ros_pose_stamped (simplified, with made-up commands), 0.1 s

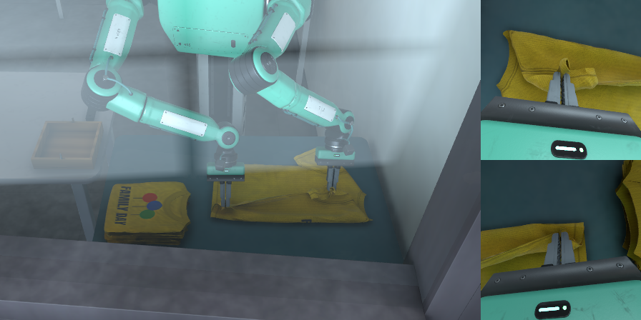R 512 115 47, 46 8 -88, 17 -98 0, 3. L 418 429 76, 46 5 -89, 16 -99 3, 4. Base. Camera 1554 274 1230, -72 -8 -69, -14 99 3
right_pose: {position: {x: 0.5125, y: 0.1150, z: 0.0472}, orientation: {x: -0.967, y: -0.084, z: -0.240, w: 0.022}}
right_gripper: {position: 0.0032}
left_pose: {position: {x: 0.4178, y: 0.4288, z: 0.0756}, orientation: {x: -0.968, y: -0.083, z: -0.235, w: 0.004}}
left_gripper: {position: 0.0035}
base: {forward: 0.0000, left: 0.0000, turn_left: 0.000}

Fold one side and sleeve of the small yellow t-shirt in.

right_pose: {position: {x: 0.5058, y: 0.1139, z: 0.0422}, orientation: {x: -0.962, y: -0.083, z: -0.261, w: 0.024}}
right_gripper: {position: 0.0017}
left_pose: {position: {x: 0.4041, y: 0.4263, z: 0.0617}, orientation: {x: -0.963, y: -0.087, z: -0.254, w: -0.004}}
left_gripper: {position: 0.0000}
base: {forward: 0.0000, left: -0.0001, turn_left: 0.000}
